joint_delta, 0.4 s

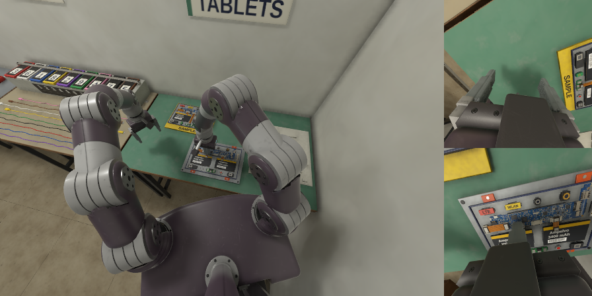R joints -25 29 28 95 0 28 51, 416 -26 35, 1 0 -100, -44 -90 -1, 0. L joints 6 39 21 69 0 50 23, 544 243 88, 1 0 -100, 50 -87 1, 94. Torso joints 681. Base. Camera 6 -13 722, 51 -11 -85, -21 -98 0

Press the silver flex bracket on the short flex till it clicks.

R503509503496507499490500 L500503497496500504501500 T498 B500500500
